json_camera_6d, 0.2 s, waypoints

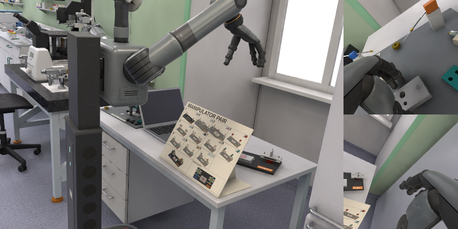R 248 -184 1214, -7 95 31, 95 -2 30, 96, tips 17 -13 122, 29 106 123, 6 107 125, -18 107 121. L -236 -14 2203, -7 95 30, -56 21 -80, 54, tips 17 -12 124, 27 -81 125, 6 -82 125, -13 -40 66. Base. Camera 715, 7 -95 -31
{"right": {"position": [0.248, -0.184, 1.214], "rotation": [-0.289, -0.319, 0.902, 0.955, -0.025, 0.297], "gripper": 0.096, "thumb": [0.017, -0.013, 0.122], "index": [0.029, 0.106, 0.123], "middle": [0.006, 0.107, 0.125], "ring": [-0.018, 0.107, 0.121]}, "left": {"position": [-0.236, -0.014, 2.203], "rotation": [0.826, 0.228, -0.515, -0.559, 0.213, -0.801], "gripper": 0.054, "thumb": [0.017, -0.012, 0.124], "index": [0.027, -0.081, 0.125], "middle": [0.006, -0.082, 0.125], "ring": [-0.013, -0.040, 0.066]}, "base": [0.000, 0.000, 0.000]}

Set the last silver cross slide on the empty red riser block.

{"right": {"position": [0.248, -0.184, 1.213], "rotation": [-0.289, -0.319, 0.902, 0.955, -0.024, 0.297], "gripper": 0.096, "thumb": [0.017, -0.013, 0.122], "index": [0.029, 0.106, 0.124], "middle": [0.006, 0.107, 0.125], "ring": [-0.018, 0.107, 0.121]}, "left": {"position": [-0.237, -0.008, 2.205], "rotation": [0.826, 0.230, -0.514, -0.558, 0.215, -0.801], "gripper": 0.026, "thumb": [0.017, -0.023, 0.123], "index": [0.026, -0.072, 0.125], "middle": [0.006, -0.073, 0.125], "ring": [-0.013, -0.041, 0.066]}, "base": [0.000, 0.000, 0.000]}
